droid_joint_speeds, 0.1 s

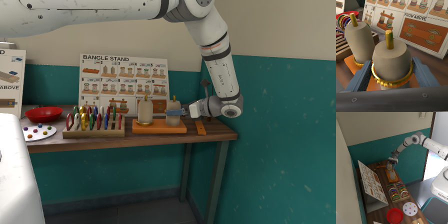R joints 0 71 70 64 87 37, 646 201 81, -31 90 -31, 95 32 0, 67. Torso joints 489. Base. Camera 164 -291 302, 64 70 -32, 75 -66 7

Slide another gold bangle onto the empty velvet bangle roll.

[0.00, 0.20, -0.12, 0.00, -0.04, -0.08, 0.43, 0.000, 0.000, 0.000, 0.00]
